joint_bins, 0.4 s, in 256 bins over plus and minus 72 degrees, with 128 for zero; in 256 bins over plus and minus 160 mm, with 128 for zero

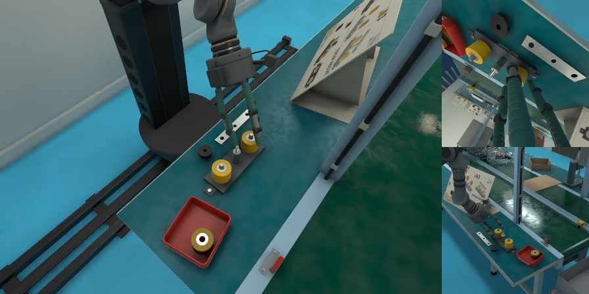R joints -12 60 49 135 -13 -47 97, 556 -226 801, 56 -22 -80, -76 25 -60, 60. Torso joints 730. Camera 742 -566 1299, -36 45 -82, 77 64 1

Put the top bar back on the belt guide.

126 122 114 125 127 164 64 121 128
